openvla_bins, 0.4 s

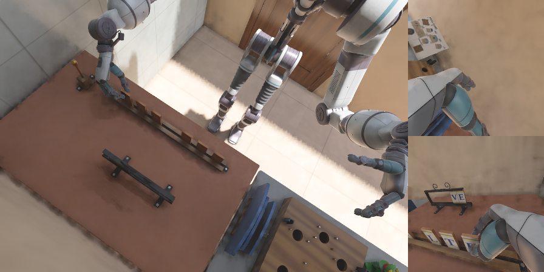R -353 -190 970, 41 62 67, -54 76 -37, 16, tips 21 38 153, 30 75 155, 6 74 155. L 423 132 606, -99 8 -12, -10 -98 18, 119, tips 21 13 152, 30 -130 154, 6 -130 154. Base. Camera 977, 15 -35 -92

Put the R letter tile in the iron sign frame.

132 134 134 128 128 128 3 128 132 128 128 122 128 128 122 128 128 128 128 128 128 128 255 128 128 128 128 128 128 128 128 128 128 128 128
